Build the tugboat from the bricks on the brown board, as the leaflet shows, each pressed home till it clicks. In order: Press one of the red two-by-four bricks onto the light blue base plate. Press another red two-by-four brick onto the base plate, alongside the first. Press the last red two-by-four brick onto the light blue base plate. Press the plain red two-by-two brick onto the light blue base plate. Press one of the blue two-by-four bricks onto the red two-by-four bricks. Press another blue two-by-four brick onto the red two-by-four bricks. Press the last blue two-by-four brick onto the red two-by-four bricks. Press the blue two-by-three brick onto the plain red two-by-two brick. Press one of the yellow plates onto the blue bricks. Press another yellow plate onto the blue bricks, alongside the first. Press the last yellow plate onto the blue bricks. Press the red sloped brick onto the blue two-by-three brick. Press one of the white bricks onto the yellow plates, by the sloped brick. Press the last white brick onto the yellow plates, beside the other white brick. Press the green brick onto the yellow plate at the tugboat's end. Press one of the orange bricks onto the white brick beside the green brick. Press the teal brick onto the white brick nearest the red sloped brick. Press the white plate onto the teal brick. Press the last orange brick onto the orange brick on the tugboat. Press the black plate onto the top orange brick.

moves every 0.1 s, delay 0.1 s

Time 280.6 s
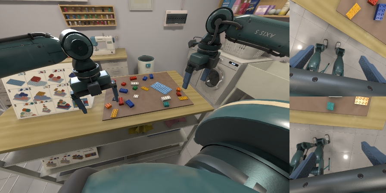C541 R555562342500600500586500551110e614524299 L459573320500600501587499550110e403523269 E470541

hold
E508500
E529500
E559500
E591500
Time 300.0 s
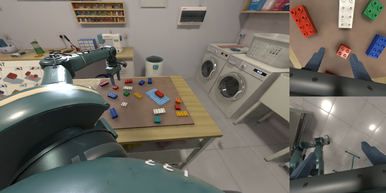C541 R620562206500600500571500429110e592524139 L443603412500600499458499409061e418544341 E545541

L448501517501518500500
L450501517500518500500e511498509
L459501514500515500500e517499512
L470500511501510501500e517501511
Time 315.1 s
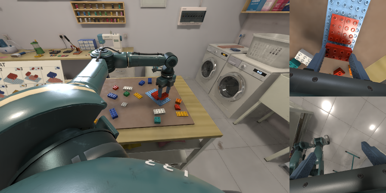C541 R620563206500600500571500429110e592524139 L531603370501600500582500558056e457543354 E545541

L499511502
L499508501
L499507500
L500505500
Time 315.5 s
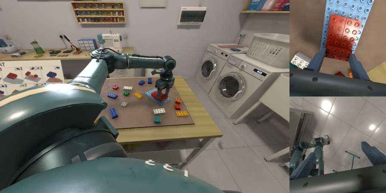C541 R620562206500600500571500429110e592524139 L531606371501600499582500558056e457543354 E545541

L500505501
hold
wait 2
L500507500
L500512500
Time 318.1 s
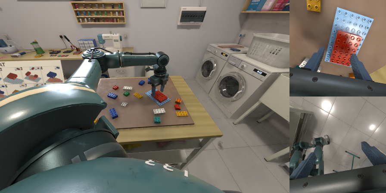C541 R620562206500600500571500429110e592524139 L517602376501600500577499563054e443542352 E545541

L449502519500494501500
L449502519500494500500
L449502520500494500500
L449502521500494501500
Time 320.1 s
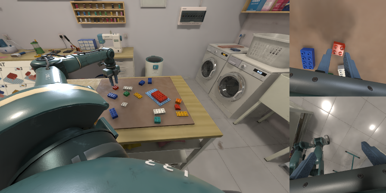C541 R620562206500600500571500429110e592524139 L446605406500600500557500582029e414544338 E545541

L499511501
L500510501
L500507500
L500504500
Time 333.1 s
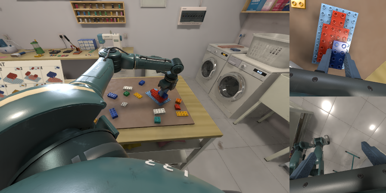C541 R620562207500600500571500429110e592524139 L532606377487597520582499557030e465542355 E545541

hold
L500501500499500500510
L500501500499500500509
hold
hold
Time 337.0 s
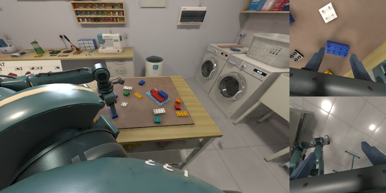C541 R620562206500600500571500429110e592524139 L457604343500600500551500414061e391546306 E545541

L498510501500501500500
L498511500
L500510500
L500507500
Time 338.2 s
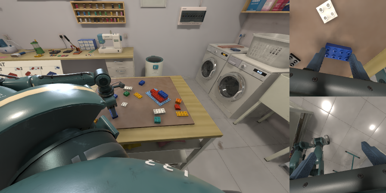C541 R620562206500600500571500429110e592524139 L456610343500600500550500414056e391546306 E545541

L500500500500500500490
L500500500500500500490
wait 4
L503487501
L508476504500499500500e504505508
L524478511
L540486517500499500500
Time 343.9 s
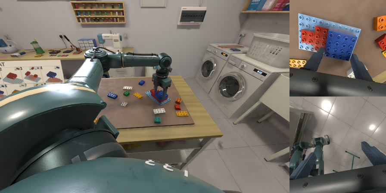C541 R620562206500600500571500429110e592524138 L524600372501600500559500419064e449540353 E545541

L454496504500491500497
L445503506500490500500
L445504506500491500500
L446505505500491501500
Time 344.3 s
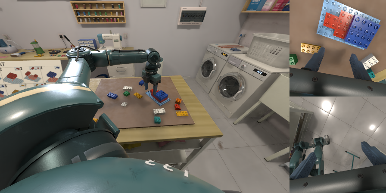C541 R620562206500600500571500429110e593524139 L504598374501600500569499428061e431541348 E545541

L446506505500490501500
L445506506499490501500
L445506506499490500500
L446505506500490500500
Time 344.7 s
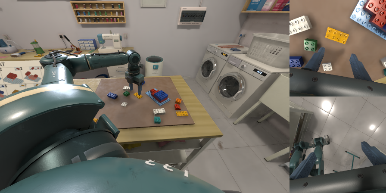C541 R620562206500600500571500429110e593524139 L481600377500600500579500438061e414543337 E545541

L446505506500490500500
L446505506500490501500
L448505506500491501500
L456504505500493501500
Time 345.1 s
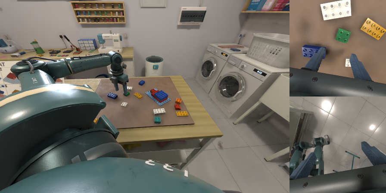C541 R620562206500600500571500429110e593524139 L458603380500600500587500450061e403544326 E545541

L466504503500495500500e489504484
L482502502500497500500
hold
L500500500
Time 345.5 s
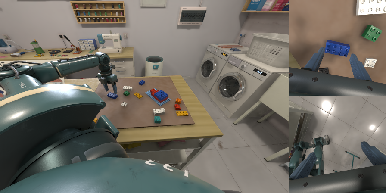C541 R620562206500600500571500429110e593524139 L446603382501600500590499456061e400545322 E545541

hold
hold
hold
L500505500
L500510500500501500500
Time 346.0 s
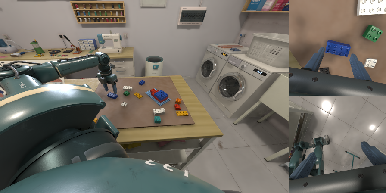C541 R620562206500600500571500429110e593524139 L446604382500600500590500456061e400545322 E545541

L500512500
L500510500
L500507500
L500504500
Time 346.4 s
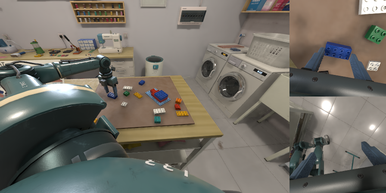C541 R620562206500600500571500429110e593524139 L446608382500600500590500456061e400545322 E545541

hold
hold
L500500500500500500460
L500500500500500500460
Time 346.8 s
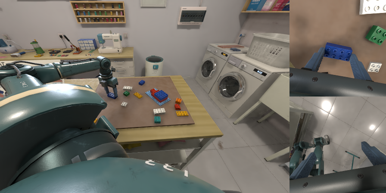C541 R620562206500600500571500429110e593524139 L446609382500600500590500456060e400544322 E545541

L500500500500500500460
L500500500500500500490
L500500500500500500490
L500500500500500500490
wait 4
L502487500500497500500
L505475501500494500500
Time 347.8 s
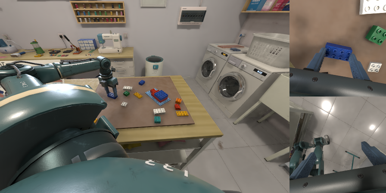C541 R620562206500600500571500429110e593524139 L446609381500600499590500456056e400544322 E545541

L518471501500489500500
L532475502500484501500
L543484503500482501500
L547492503500482500500
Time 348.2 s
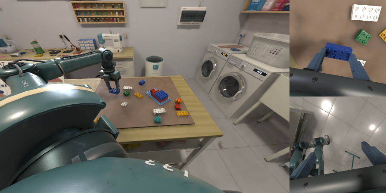C541 R620562206500600500571500429110e593524139 L455597382500600500596500474056e405544329 E545541

L548496502500482500500
L548497502501482500500
L549497503501482500500e530494525
L549496503500481500500e533493523
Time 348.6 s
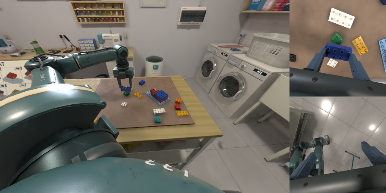C541 R620562206500600500571500429110e593524139 L476595383500600500600500500056e417542340 E545541

Re500498501 L548496502500481500500e535493522
L548496502501482500500e536495520
L548495503501482500500e537496518
L548496503500482500500e539496516
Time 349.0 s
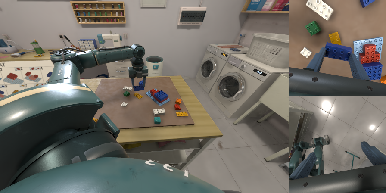C541 R620562207500600500571500429110e592524139 L497594383500600500596500527056e433540349 E545541

L548497503500482500500e541496514
L546498503501483500500e541494511
L536504502501486500500e532497507
L524509501501490499500e520503504
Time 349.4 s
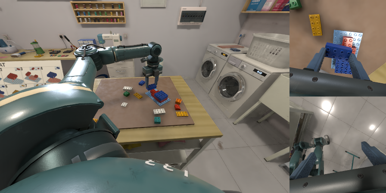C541 R620562207500600500571500429110e592524139 L517593384499600500586501551056e450538353 E545541

L511508500500494499500
L503503500
hold
hold
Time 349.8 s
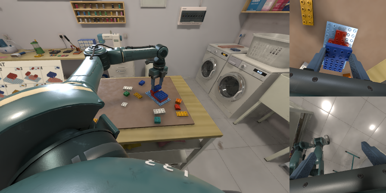C541 R620562206500600500571500429110e592524139 L522595384500600500582500558056e452540354 E545541

L500504500500501499500
L500509500499501498500
L500511499
L501511499
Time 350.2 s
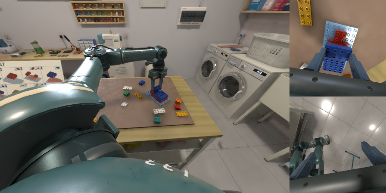C541 R620562206500600500571500429110e592524139 L522598384502600499582499557056e452541354 E545541

L501509499
L501507499
L500505500
L500505500
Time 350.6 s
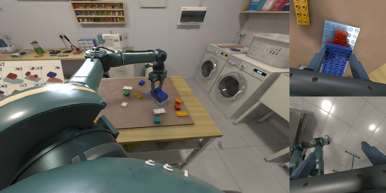C541 R620562207500600500571500429110e592524139 L522602384502600499582499557056e452542354 E545541

hold
hold
L500506500
L500511500
L500516500
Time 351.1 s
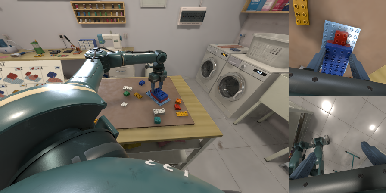C541 R620562207500600500571500429110e592524139 L522602384502600499582499557056e452543354 E545541

L500519500
L499517500
L499515500
L500509500
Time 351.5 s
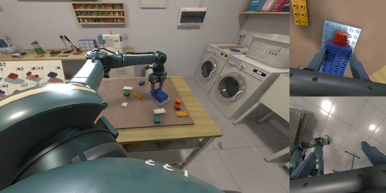C541 R620563207500600500571500429110e593524139 L522603385502600500582498557057e453543355 E545541

L500502500
L500501500
hold
hold
L500501500500500500510
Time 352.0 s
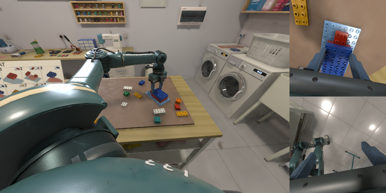C541 R620562207500600500571500429110e592524139 L522603384502600500582499557056e452543354 E545541

L500501500500500500508
hold
hold
L499494501499502500500
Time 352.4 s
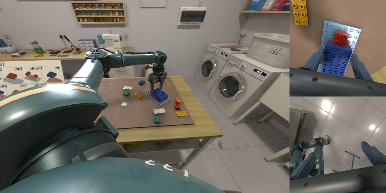C541 R620562206500600500571500429110e592524139 L522603384502600500582499557064e452543354 E545541

L498484502499507500500
L495482507500512500500
L490489515500516500500
L486497520500519500465e499497500
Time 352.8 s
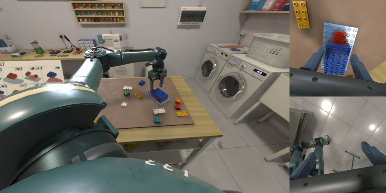C541 R620562207500600500571500429110e592524139 L520598386502600499589499546064e451541354 E545541

L485502521500519500500e499497500
L485504521501519500500
L485505521500519500500
L485505522500519500500
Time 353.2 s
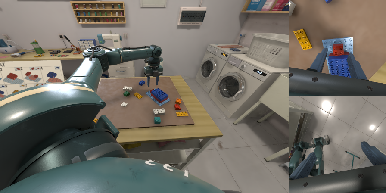C541 R620562206500600500571500429110e592524139 L514599395501600499598499519040e451541354 E545541

L485504521500519500500
L485504521501519500500
L485505521501519500500
L485505522501519500500
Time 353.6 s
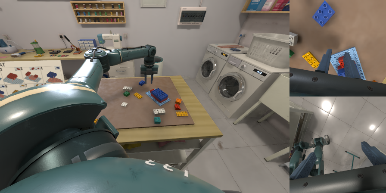C541 R620562207500600500571500429110e592524139 L508601405501600499600499491029e452543354 E545541

L485504522500519501500
L485504521500519501500
L486505521501519500500
L485504521501518500500
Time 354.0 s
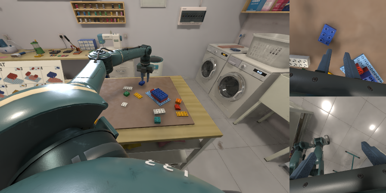C541 R620562207500600500571500429110e592524139 L501603414500600499593500464029e456544354 E545541

L486504520500516500500
L489503515500512500500
L495502508
hold
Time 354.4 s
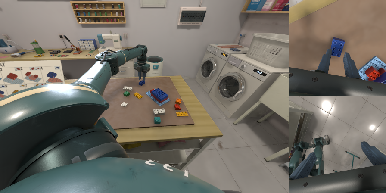C541 R620562206500600500571500429110e592524138 L496604421500600499584500445029e462545355 E545541

hold
hold
L500504500
L501509499
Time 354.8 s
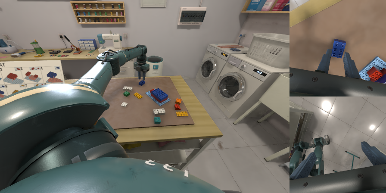C541 R620562206500600500571500429110e592524139 L496605421500600500584500445029e462546355 E545541

L501511499
L500510500
L500507500
L500504500
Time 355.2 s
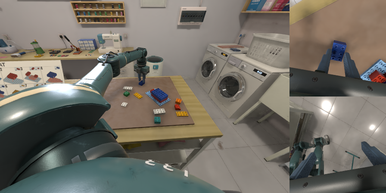C541 R620562206500600500571500429110e592524139 L496609421500600500584500445029e462548354 E545541

L500502500
hold
L500500500500500500470
hold
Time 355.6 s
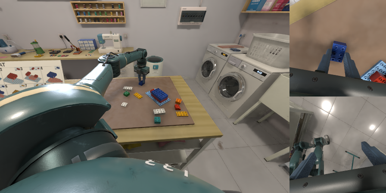C541 R620562206500600500571500429110e592524139 L496610421500600500584500445028e462548355 E545541

hold
hold
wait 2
L502492497500496500500
L504485494500492500500
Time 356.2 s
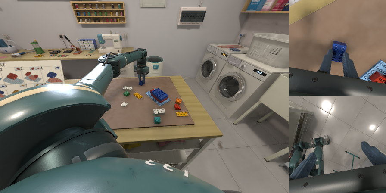C541 R620562206500600500571500429110e592524139 L496609421500600500584500446024e462547354 E545541

L508485489500487500500e487487500
L511489486500483500500e487489499
L511491484500481500500
L511492483500481500500
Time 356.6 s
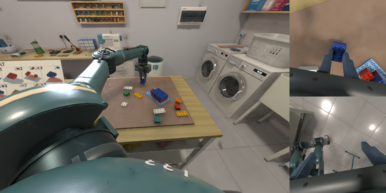C541 R620562207500600500571500429110e592524139 L500603416500600500594500465024e456543354 E545541

L511492484500480500500
L512492484500480500500
L512492484500481500500
L512492483500481500500
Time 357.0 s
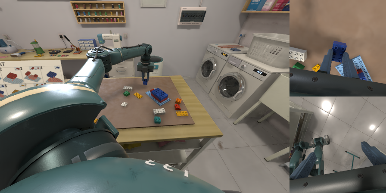C541 R620562206500600500571500429110e592524139 L505599409500600500600500493024e453541354 E545541

L511492484500481500500
L511492484500481500500
L512492484500480500500
L512492484499480500500
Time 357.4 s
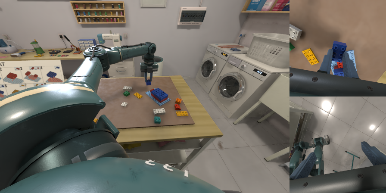C541 R620562206500600500571500429110e592524139 L510596402500600501598500521024e451540354 E545541

L512492484499481500500
L511493484500482500500
L510500486500483500500
L507506489500485500500e500498500
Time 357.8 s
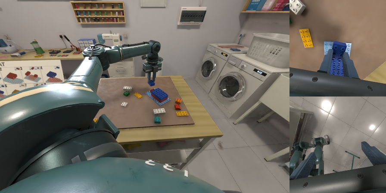C541 R620562206500600500571500429110e592524139 L514593395500600500588500548024e451540354 E545541

L504506494500491500500
L502502498
hold
hold
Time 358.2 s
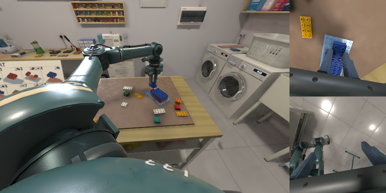C541 R620562206500600500571500429110e592524139 L516595393500600500582500557024e451540354 E545541

L500505500500501499500
L499510500
L499512499500500499500
L501511499
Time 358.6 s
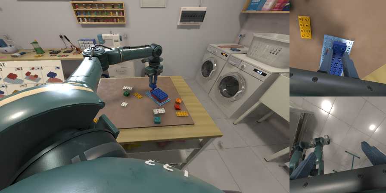C541 R620562206500600500571500429110e592524139 L516598393501600500583499556024e451541354 E545541

L501509499
L501507500
L500505500
L500505500
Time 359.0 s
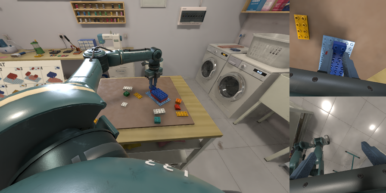C541 R620562206500600500571500429110e592524139 L516602392502600500582499557024e451542354 E545541

hold
hold
hold
L500507500
L500512500
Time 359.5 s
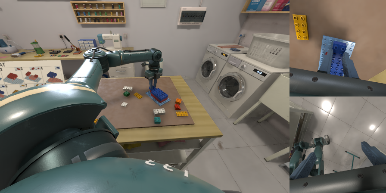C541 R620562207500600500571500429110e592524139 L516602392502600500582499557024e451542354 E545541

L500515499
L500517499499500500500
L500518500
L499516500
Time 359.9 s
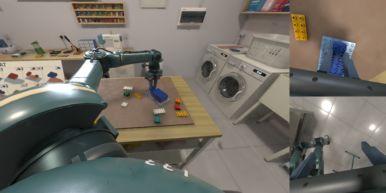C541 R620563207500600500571500429110e593524139 L517603393502600500582498557024e451543355 E545541

L500509500
L500502500
L500501500
hold
